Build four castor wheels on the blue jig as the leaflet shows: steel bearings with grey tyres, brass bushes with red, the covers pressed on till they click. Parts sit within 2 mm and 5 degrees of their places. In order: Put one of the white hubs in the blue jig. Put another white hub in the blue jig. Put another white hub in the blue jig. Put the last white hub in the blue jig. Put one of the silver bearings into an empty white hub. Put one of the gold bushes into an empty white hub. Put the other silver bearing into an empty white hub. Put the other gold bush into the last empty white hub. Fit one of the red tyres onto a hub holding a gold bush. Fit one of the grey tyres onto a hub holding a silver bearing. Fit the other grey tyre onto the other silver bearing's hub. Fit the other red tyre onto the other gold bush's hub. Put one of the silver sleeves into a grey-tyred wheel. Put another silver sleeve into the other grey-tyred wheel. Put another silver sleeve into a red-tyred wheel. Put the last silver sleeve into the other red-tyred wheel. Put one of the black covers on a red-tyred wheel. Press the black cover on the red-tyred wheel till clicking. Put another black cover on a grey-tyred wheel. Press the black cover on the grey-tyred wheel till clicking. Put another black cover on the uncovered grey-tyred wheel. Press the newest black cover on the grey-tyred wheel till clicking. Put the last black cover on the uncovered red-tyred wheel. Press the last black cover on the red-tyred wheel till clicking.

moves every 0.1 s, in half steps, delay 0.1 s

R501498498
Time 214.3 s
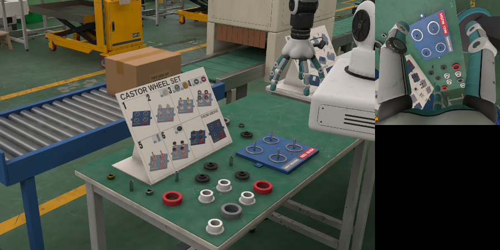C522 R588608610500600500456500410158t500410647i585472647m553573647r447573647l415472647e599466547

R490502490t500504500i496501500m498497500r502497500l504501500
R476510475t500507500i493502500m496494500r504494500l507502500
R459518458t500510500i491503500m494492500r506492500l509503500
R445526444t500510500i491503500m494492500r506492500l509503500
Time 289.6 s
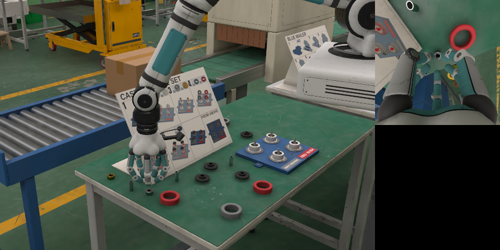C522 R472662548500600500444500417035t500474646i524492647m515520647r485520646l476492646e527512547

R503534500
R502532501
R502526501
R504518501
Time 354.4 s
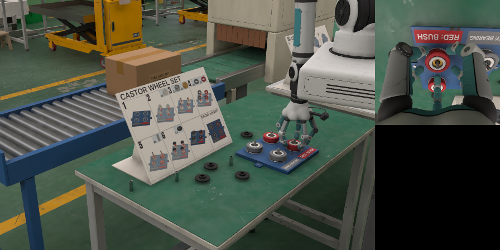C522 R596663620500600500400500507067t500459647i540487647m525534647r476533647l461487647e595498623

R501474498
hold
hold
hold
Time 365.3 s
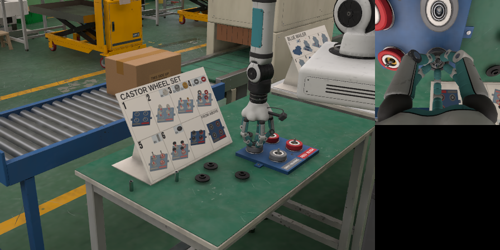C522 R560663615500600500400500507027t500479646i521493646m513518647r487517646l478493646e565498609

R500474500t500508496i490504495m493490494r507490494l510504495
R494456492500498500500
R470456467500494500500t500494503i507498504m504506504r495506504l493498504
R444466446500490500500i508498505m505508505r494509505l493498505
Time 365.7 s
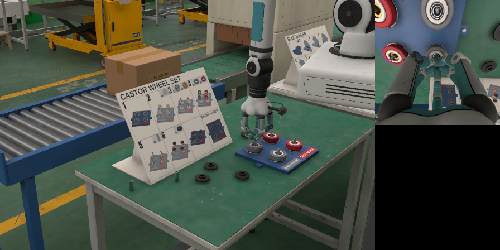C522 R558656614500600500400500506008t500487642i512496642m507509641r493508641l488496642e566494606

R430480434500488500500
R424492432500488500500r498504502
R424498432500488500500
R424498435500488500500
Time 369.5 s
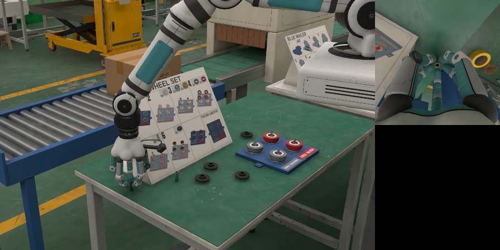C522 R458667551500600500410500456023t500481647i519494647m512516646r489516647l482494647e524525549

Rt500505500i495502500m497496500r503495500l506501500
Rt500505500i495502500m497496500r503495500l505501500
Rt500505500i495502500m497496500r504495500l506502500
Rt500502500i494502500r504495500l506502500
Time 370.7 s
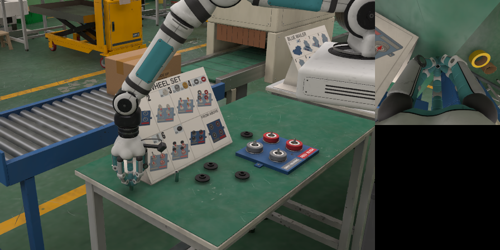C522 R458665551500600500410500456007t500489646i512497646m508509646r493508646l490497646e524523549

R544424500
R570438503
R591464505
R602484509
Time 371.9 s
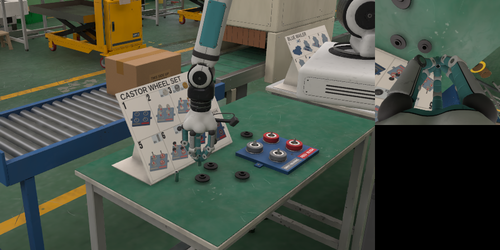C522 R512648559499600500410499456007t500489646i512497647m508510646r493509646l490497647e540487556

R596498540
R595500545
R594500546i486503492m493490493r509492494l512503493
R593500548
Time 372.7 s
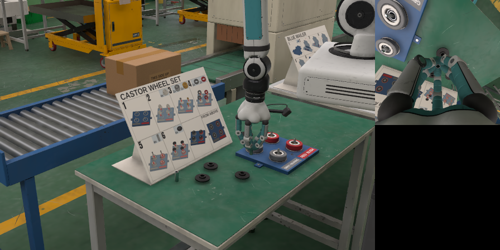C522 R553648579499600499410499456007t500489646i512496647m508509646r494509647l490497647e552484581

R580502563
R573504560
R564506555
R545510543
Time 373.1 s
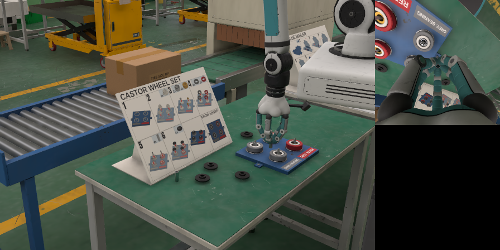C522 R571649592499600499410499456007t500489646i512496647m508509646r494509647l490497647e566485599

R528512529
R513508513
hold
R500500500
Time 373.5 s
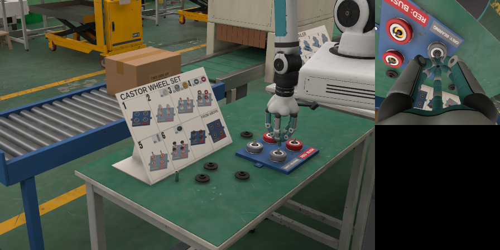C522 R578651599500600499410499456007t500489646i512496647m508509646r494509647l490497647e574487607

hold
hold
R502502501t501507496i486504491m492491493r508491492l512502493
R502506501
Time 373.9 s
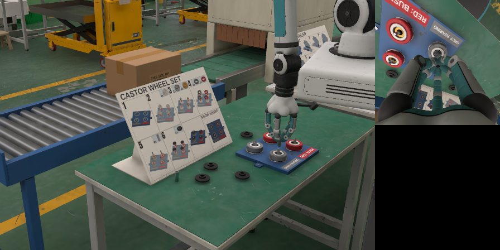C522 R578651599500600499410500456007t500489646i512496647m508509646r494509647l490497647e574487606

R503510500
R503510500
R500510500
R501510498
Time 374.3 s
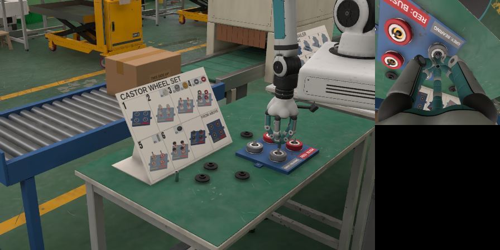C522 R578653600500600499410500456007t500489646i511497646m507510646r493509646l490496647e573489608

R501510498
R503508500t501508496r508492494l511503493
R503508500
R501510498
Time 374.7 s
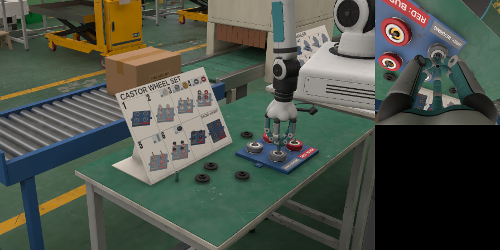C522 R578656600500600499410500456007t500489646i511497646m507510646r493509646l490496647e572492609

R501510498
R502510501
R502510501
R501510498
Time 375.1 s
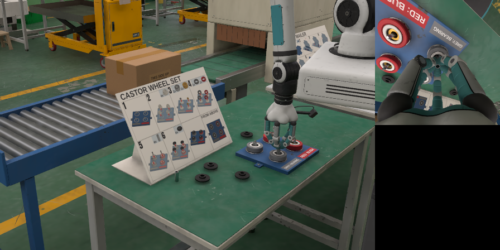C522 R578658600500600499410500456007t500489646i511497646m507510646r493509646l490496647e571495611

R501510498
R503510500
R503508500
R500508500
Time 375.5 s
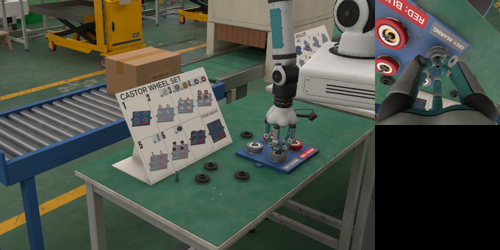C522 R578661599500600499410500456007t500489646i511497646m507510646r493509646l490496646e571497612

R500510500
R503510500
hold
R501498498
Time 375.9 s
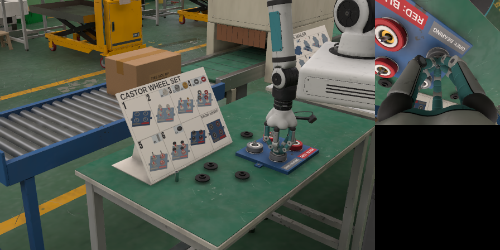C522 R578663600500600500410500456007t500489646i511497646m507510646r493509646l490496646e570500613

hold
Rt501508496i486502492l511504494
hold
hold
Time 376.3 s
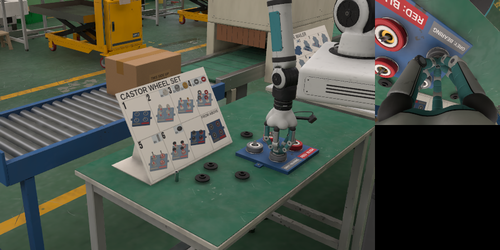C522 R578663599500600500410500456007t500489646i511497646m507510646r493509646l490497646e570500613

hold
Rt501505497i491502495m495493496r506494496l508502496
Rt500501499i498500499m499498499r501499499l502501499
Rt500499500i501500500m500501500r500501500l499500500
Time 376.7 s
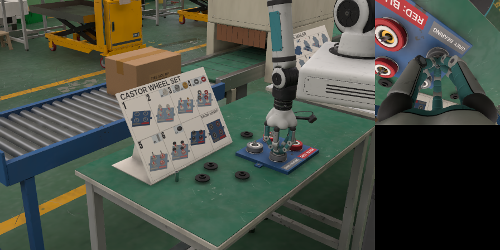C522 R578663599500600500410500456008t500489646i511497646m508510646r493510647l490497647e570499613

Rm500501500
R502500501t500499500r500501500
Rt500499500i500499500m500501500r499501500l499499500
Rt500496500i503498500m502503500r497503500l496498500
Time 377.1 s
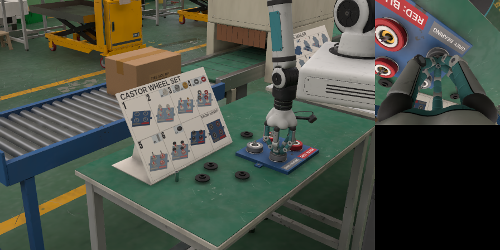C522 R578663600500600499410500456011t500488646i513497647m508512647r493511647l489497647e570499613

Rt500491500i508497499m505507499r495507499l490496499
Rt500490500i510496499m506508499r494508499l488496499
Rt500493500i506498500m504505500r496505500l491497500
Rt500498500i502499501m501501501l498499501
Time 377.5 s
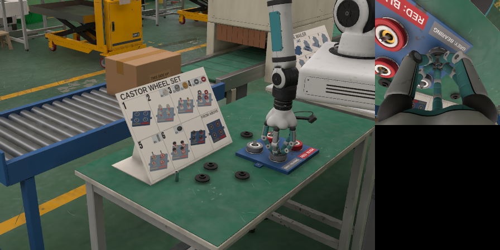C522 R578663600500600500410500456026t500480646i520494646m513518646r488517646l480494646e570500613

Ri499500501m499499501r500500501
Rt500499501i500500501m500501501r499501501l499500501
Rt500503499i496501498m498497498r503496498l504501498
R501492498t500507498i491503496m495493496r506492496l508503496
R500472497t500509496i488504494m493490494r508490494l512504494
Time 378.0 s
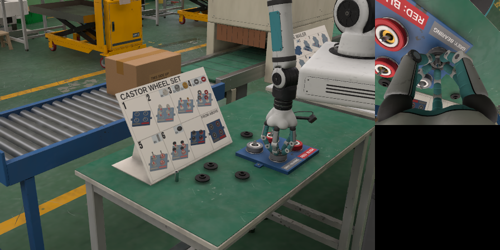C522 R578663600500600500410500456025t500479646i519494646m512517646r488516646l480494646e570499613

R488454493t500498501i503499501m501502501r498503501l498499501
R454456480i506498503m503504503r496506503l494498503
R425468469r495506504l493498504
R408484461
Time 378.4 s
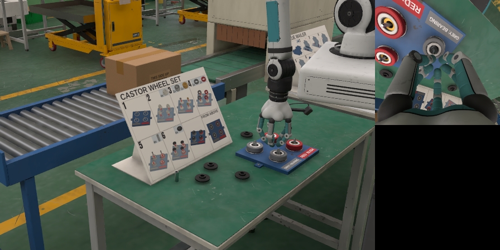C522 R571654597500600500410500456023t500480646i518494646m511515645r489516645l482494645e567491606

R404494460m501501501
R404498462
R406498464
R406500464
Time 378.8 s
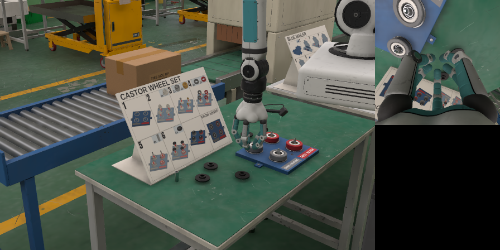C522 R549653588500600500410500456026t500479647i519494646m512517647r487517647l480494647e553488588

R404500462
R404500462
R405500461
R405498461
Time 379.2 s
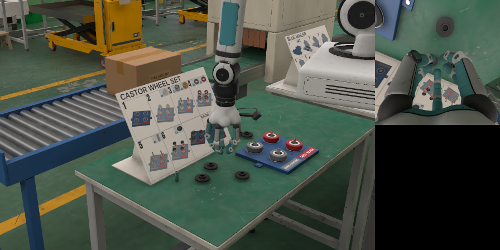C522 R527653580500600500410500456026t500479647i519494646m512517647r487517647l480494647e544490575

R404500462
R404502462
R408510463
R417520468
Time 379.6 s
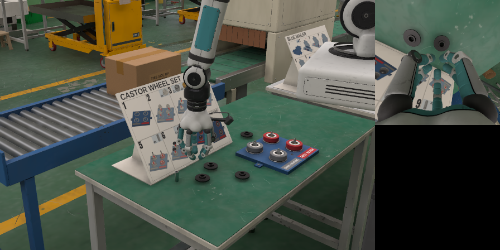C522 R505654571500600500410500456026t500479647i519494646m512517647r487517647l480494647e538494565

R435528475
R460530485
R484526494
R497514497
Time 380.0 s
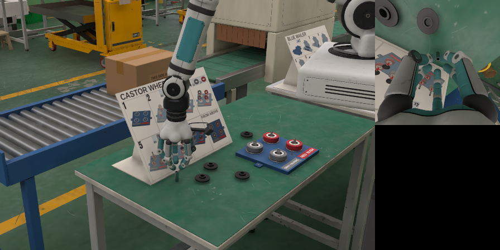C522 R492660566501600500410500456026t500479647i519494646m512517647r487517647l480494647e532503560

hold
hold
R504510501
R504522501
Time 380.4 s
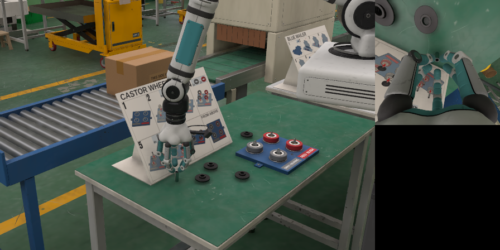C522 R492662566500600500410500456026t500479647i519494646m512517647r487517647l480494647e531505560

R504522501
R503516503
R504508501
hold
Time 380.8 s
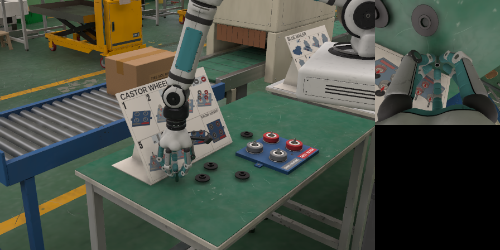C522 R492667566500600500410500456026t500479647i519494646m512517647r487517647l480494647e529509560

hold
R502498501t500503500i497501500m498497500r502497500l503501500
Rt500505500i496501500m497496500r503496500l505501500
Rt500505500i496501500m497496500r503496500
Rt500505500i495502500m497495500r503496500l505502500
